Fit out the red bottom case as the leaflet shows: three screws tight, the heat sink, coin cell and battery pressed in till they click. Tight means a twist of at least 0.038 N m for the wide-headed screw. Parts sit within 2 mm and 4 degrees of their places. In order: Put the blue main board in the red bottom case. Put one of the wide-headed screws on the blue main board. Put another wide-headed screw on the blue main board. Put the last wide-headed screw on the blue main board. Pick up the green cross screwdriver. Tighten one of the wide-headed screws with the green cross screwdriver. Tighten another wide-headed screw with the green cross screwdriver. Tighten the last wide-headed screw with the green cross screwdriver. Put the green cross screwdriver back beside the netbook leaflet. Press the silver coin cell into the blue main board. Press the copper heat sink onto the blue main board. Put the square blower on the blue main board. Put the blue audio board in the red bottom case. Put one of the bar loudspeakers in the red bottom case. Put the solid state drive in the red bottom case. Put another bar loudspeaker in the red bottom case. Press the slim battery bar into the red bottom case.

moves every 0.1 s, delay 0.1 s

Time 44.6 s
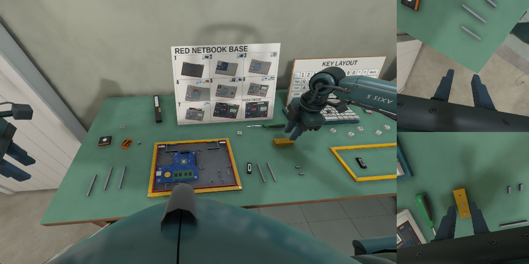C548 R584610342500600500507500400026e623542279 L397586296500600500539500408034e364538230 E495548

R499516501
R499513501
R500508500
hold
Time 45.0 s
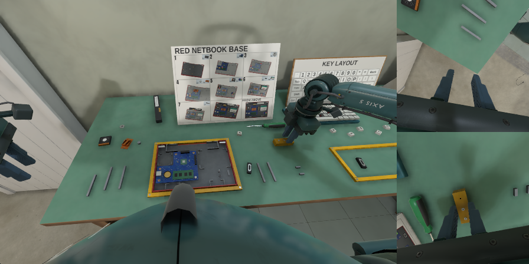C548 R584616342500600500507500400020e622544280 L397586296500600500539500408034e364538230 E495548

R500500500
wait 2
R500501500
R500503500500500501500
hold
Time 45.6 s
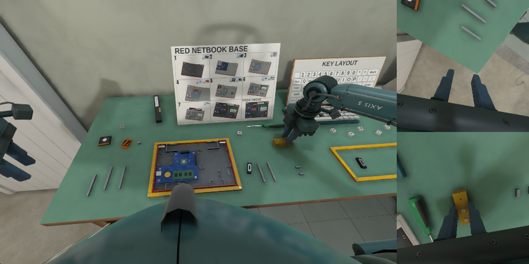C548 R584617342500600500507500400020e622544280 L397586296500600500539500408034e364538230 E495548

R500501500
R500501500
R500501500500500500497
hold
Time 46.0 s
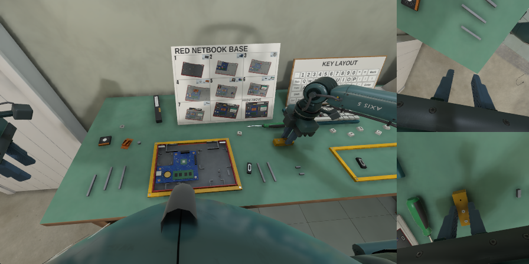C548 R584617342499600500507500400020e622544280 L397586296500600500539500408034e364538230 E495548

R500500500500500500497
hold
R500500500500500500497
hold
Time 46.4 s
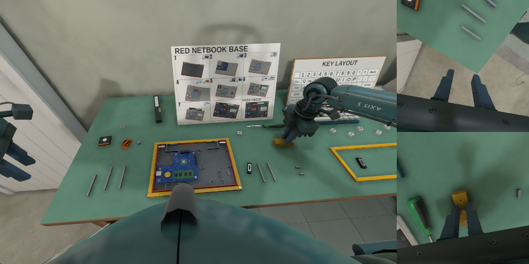C548 R584617342499600500507500400011e622544280 L397586296500600500539500408034e364538230 E495548

R500500500500500500497
hold
R500500500500500500497
hold
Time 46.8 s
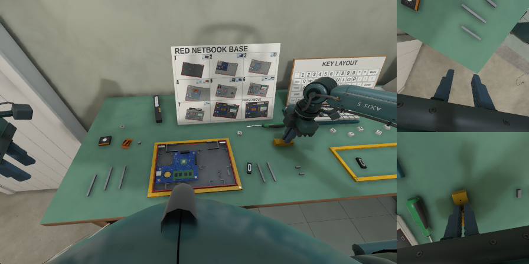C548 R584617342499600500507500400006e622544280 L397586296500600500539500408034e364538230 E495548

hold
R500501500
hold
R500502500500500500506
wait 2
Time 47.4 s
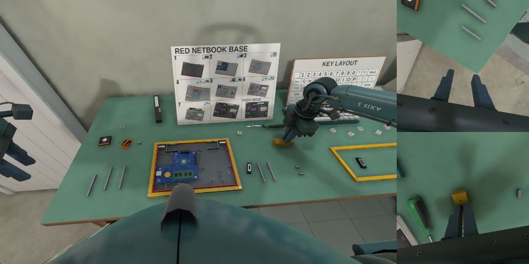C548 R584618342499600500507500400005e622545280 L397586296500600500539500408034e364538230 E495548

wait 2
R500491500
R499481500
R496470499
R489466497500499500500
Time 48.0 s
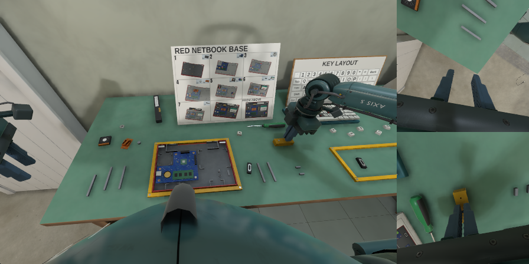C549 R584614342499600500507500400005e622544279 L397586296500600499539500408034e364538230 E495548

R472474493500495500500
R455487489500490499500
R445495487500488499500
R442499486500488500500e481498526
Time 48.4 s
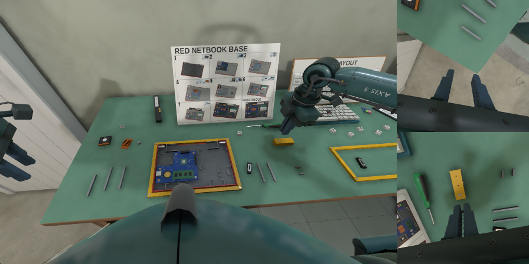C548 R572603340500600500514500401005e620541282 L397586296500600500539500408034e364538230 E495548

R441501485500489501500
R441500486500489500500
R441500486499488500500
R442501486499488500500
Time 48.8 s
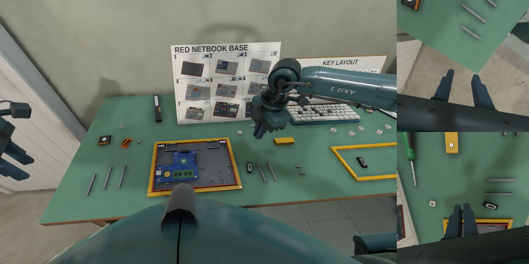C548 R547602334500600501531501405005e610540295 L397585296500600500539500408034e364538230 E495548

R442500486500489501500
R442500486500489501500
R442500486500488500500
R441500485500488500500
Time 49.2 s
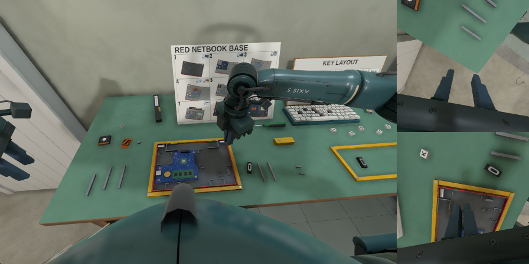C548 R521602328500600500547500412005e593542307 L397585296500600500539500408034e364538230 E495548

R441500485500489500500
R442501486500489501500
R442501486500488501500
R443501486500488500500
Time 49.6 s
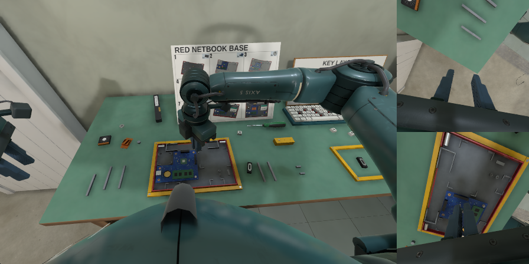C548 R496602322501600500562500421005e570543316 L397585296500600500539500408034e364538230 E495548

R448504487500489500500
R456509489501490501500
R470517493501494501500
R483524497
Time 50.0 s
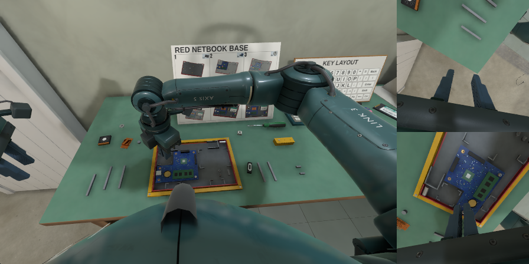C548 R473604317501600500574499433005e548545317 L397585296500600500539500408034e364538230 E495548

R493524499
R498520500
R500511500
R500504500
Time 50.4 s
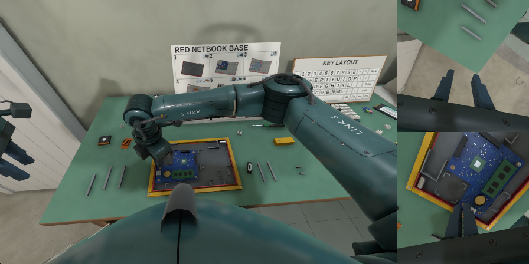C548 R469614316500600500575500434005e543549315 L397585296500600500539500408034e364538230 E495548

hold
hold
R501502501499499500500
R502505501
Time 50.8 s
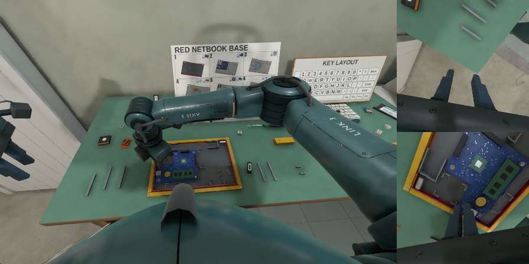C548 R469615316500600500575500434005e543550315 L397585296500600500539500408034e364538230 E495548

R501506501
R500505500
R500503500
hold
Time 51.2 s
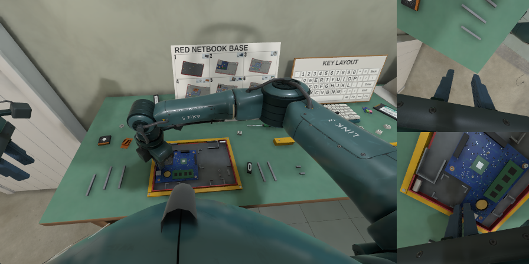C548 R469617316500600500576500435005e543551315 L397585296500600500539500408034e364538230 E495548

hold
hold
R500501500
R500502500
R500502500
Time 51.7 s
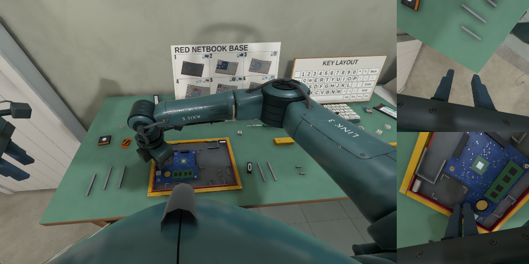C548 R469617316500600500576500435005e543551315 L397585296500600500539500408034e364538230 E495548

R500502500
R500502500
R500502500
R500502500
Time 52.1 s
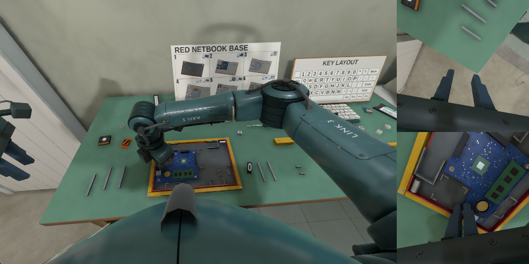C548 R469618316500600500576500435005e543552315 L397585296500600500539500408034e364538230 E495548

hold
hold
hold
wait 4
R500500500500500500510
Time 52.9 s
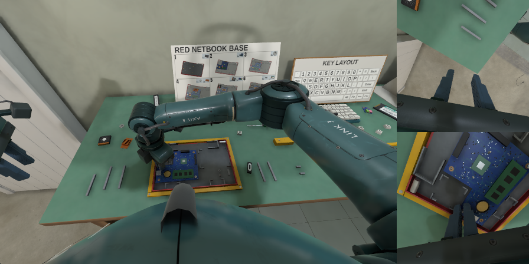C548 R469619316500600500576500435005e543552315 L397585296500600500539500408034e364538230 E495548

R500500500500500501507
hold
hold
hold
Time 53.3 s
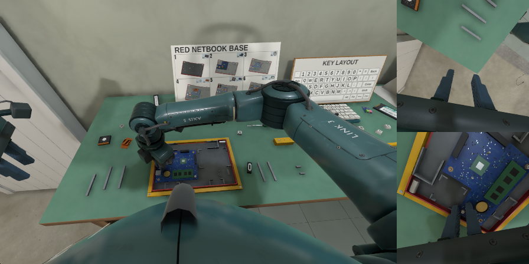C548 R469619316499600500576500435012e544552315 L397585296500600500539500408034e364538230 E495548

hold
R500490500
R500479500
R502468501
R507464501
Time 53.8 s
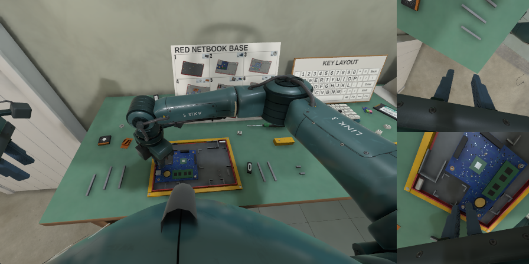C548 R469613316499600500576500435012e544550316 L397585296500600500539500408034e364538230 E495548

R523470506500504499500
R541481510500509499514
R553491513500512500500
R557498514500512500500
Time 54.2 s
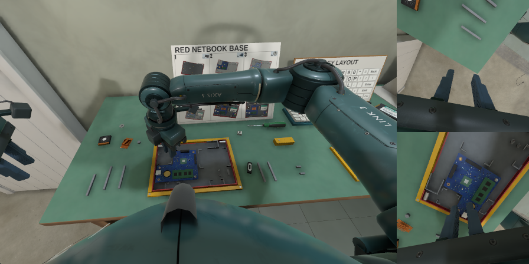C548 R482601319500600500570500428020e554543317 L397586296500600500539500408034e364538230 E495548

R559500515500512500500
R559500515500512499500
R559500515500512499500
R559500515500512500500
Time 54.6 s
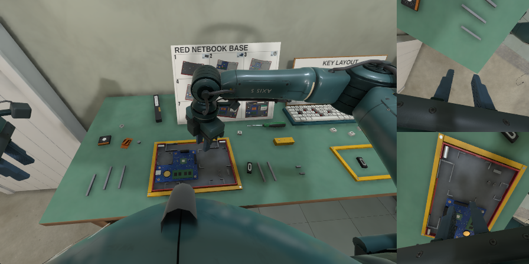C548 R507601325500600501555501417026e578543314 L397585296500600500539500408034e364538230 E495548

R560500515500513500500
R560500515500513499500
R559500515499512499500
R559500515499512500500
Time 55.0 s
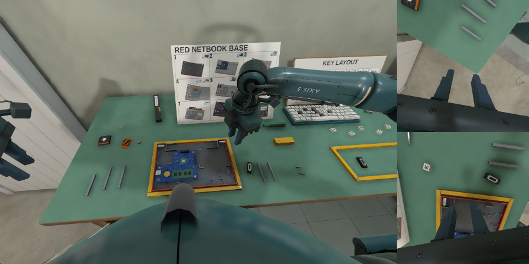C548 R533601332500600501539501408026e600542303 L397585296500600500539500408034e364538230 E495548

R559500515500512500500
R559500515500512499500e529494471
R558500515500512499500
R556501514500512499500
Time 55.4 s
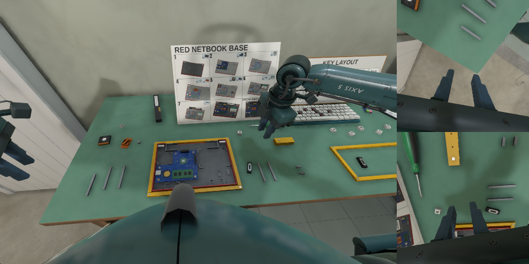C548 R559601338500600500521500402026e614541290 L397585296500600500539500408034e364538230 E495548

R547506512500510500500
R536512509500508500500
R520517505
R508518503501502499500
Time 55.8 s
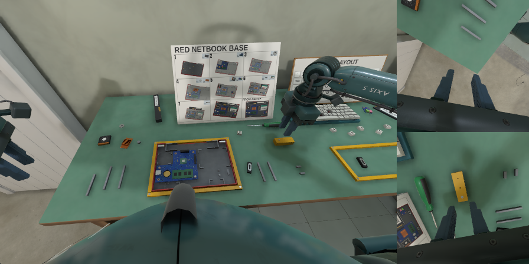C548 R577605342500600500508500400026e621541282 L397585296500600500539500408034e364538230 E495548

R502511501
R500504500
hold
hold
R500507499499500500494
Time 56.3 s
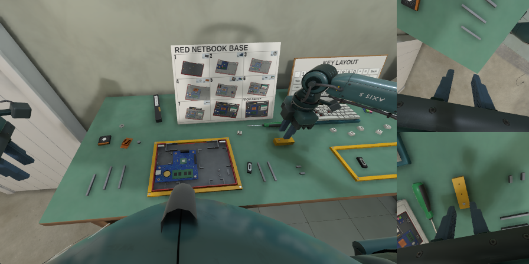C548 R578609342500600501507501400026e621543281 L397585296500600500539500408034e364538230 E495548

R500515499
R500517500
R499514500
R499508499500500501500
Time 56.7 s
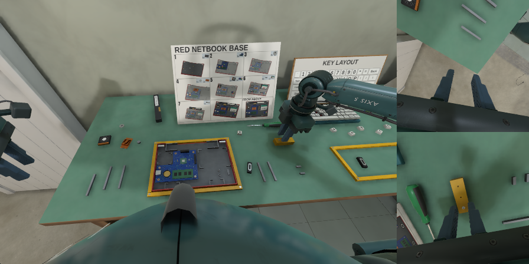C548 R579613342501600500507500400020e620544282 L397585296500600500539500408034e364538230 E495548

R500503500
hold
hold
hold
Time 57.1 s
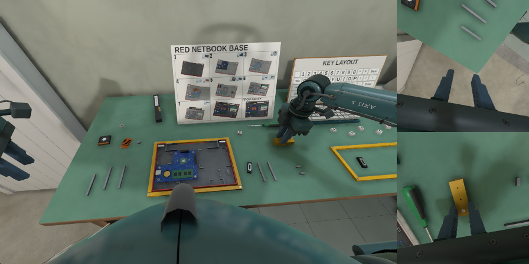C548 R578616342500600500507500400020e620545282 L397585296500600500539500408034e364538230 E495548

R500501500
R499502500
R499503500501500499500
hold
R500501500500500500500
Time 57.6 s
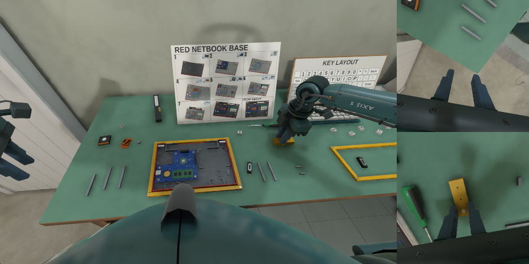C548 R578616342500600500507500400020e620545282 L397585296500600500539500408034e364538230 E495548

R501501500500500500497
hold
R500500500500500500497
R500500500500500500497
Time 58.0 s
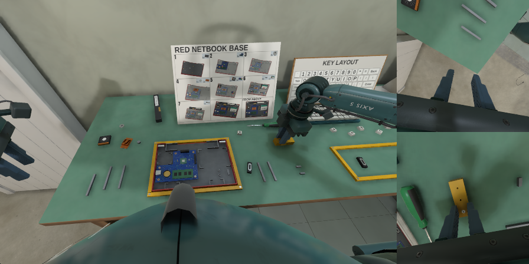C548 R578617342500600500507500400016e620545282 L397585296500600500539500408034e364538230 E495548

R500500500500500500497
R500500500500500500497
R500500500500500500497
R500500500500500500497
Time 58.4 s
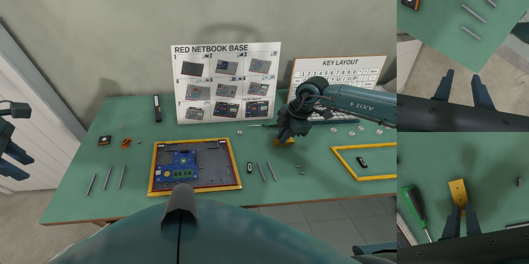C548 R578617342500600500507500400010e620545282 L397585296500600500539500408034e364538230 E495548

hold
R500500500500500500497
hold
hold
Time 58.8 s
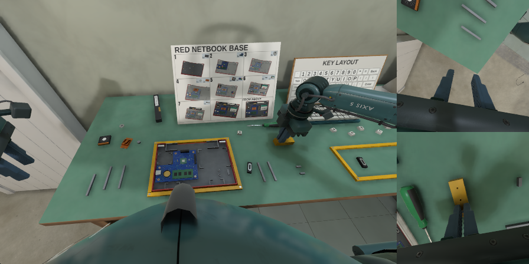C548 R578617342500600500507500400005e620545282 L397585296500600500539500408034e364538230 E495548

hold
R500501500
R500501500500500500506
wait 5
R500491500
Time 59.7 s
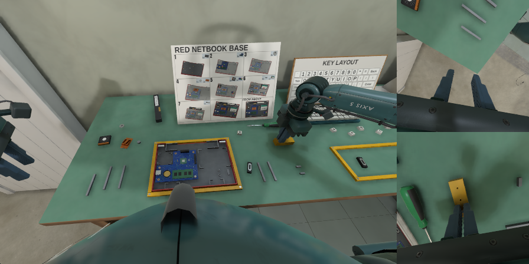C548 R578617342500600500507500400005e620545282 L397585296500600500539500408034e364538230 E495548

R499480500
R495469499500499500500
R488465497500497500500
R470474496500490500500
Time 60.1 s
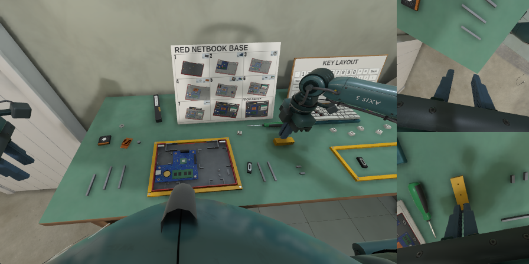C548 R577609342500600500507500400005e621543281 L397585296500600500539500408034e364538230 E495548

R452488493499483500500
R442496492499480500500
R439499492500480500500e474499530
R439500492500481500500
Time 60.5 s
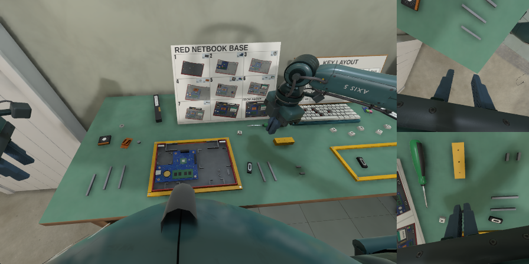C549 R559602339500600500528500404005e615542289 L397585296500600500539500408034e364538230 E495548

R439500492500481501500
R438500491500480501500
R439500491500480501500
R439500492500480500500
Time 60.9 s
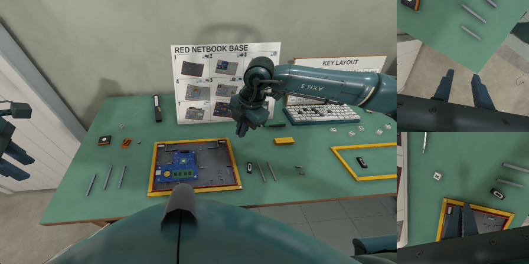C548 R533602336500600500555500417005e600543303 L397586296500600500539500408034e364538230 E495548

R440500492500481500500
R445504492500481501500
R452509494500483501500
R467517496500489501500
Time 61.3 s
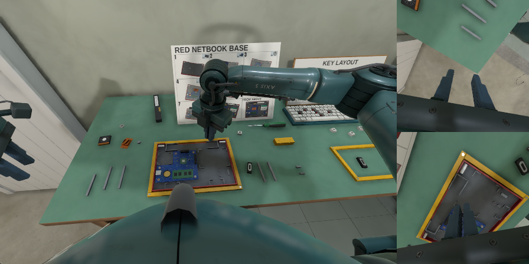C548 R507602333500600500577500436005e579544313 L397586296500600500539500408034e364538230 E495548

R481523497
R492524499500499500500
R498521500
R500512500
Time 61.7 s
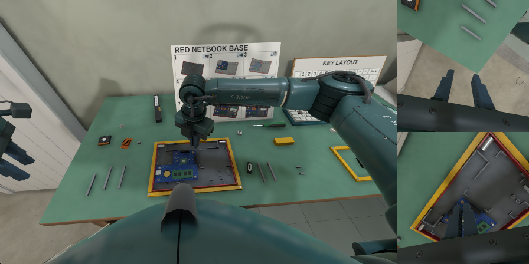C548 R497611332500600499583500444005e570549315 L397585296500600500539500408034e364538230 E495548

R500504500
hold
hold
R500503501
R500506501500501500500
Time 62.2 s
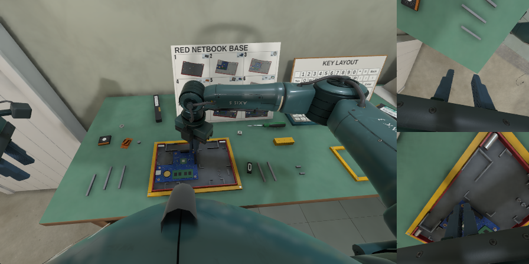C548 R497614332500600500583500444005e569551315 L397586296500600500539500408034e364538230 E495548

R500508500
R500507500
hold
hold
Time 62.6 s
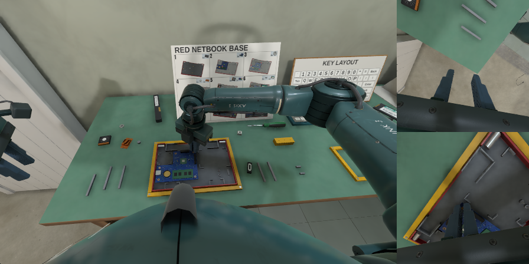C548 R497617332500600500583500444005e569552315 L397586296500600500539500408034e364538230 E495548

hold
R500501501
hold
R500502500
R500502500
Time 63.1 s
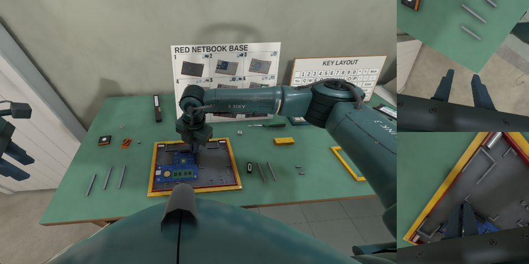C548 R497618332500600500583500444005e569552315 L397586296500600500539500408034e364538230 E495548

R500503500
R500503500
hold
hold
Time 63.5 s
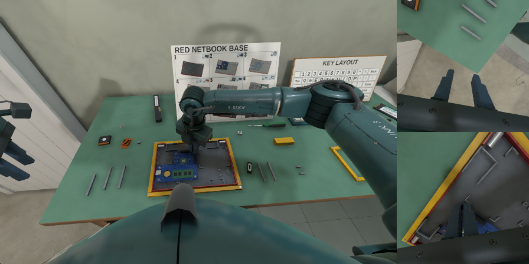C548 R497619332500600500583500444005e569553315 L397586296500600500539500408034e364538230 E495548

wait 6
R500500500500499500510
R500500500500499500507
hold
hold
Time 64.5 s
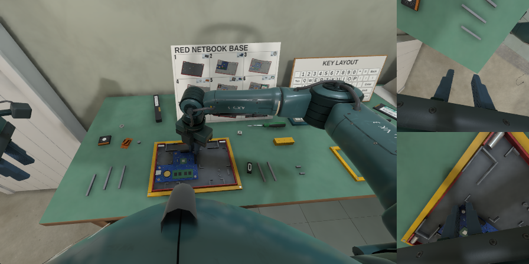C548 R497619332500600500583500445012e569553315 L397586296500600500539500408034e364538230 E495548

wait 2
R500490500
R500479500
R502467501
R505462502500503500500
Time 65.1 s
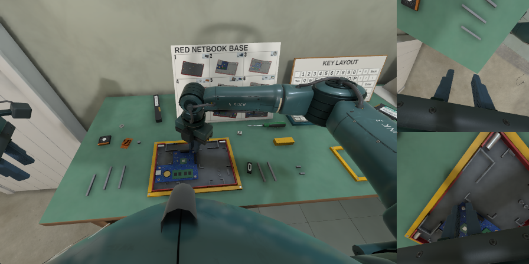C548 R497615332500600500583500445012e569551315 L397586296500600500539500408034e364538230 E495548

R512470505500517500500
R519483508500532500523
R525493510500541500500
R529497512500545500500
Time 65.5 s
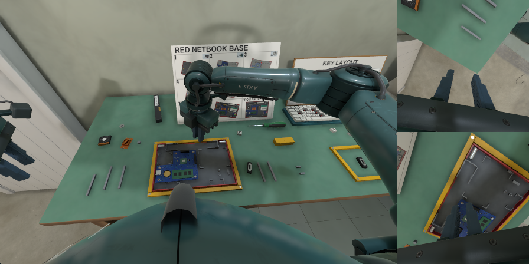C548 R502602334500600500567500426017e574545315 L397586296500600500539500408034e364538230 E495548

R531500512499547500500
R531501512499547500500
R531500513500547500500
R531500513500547499500
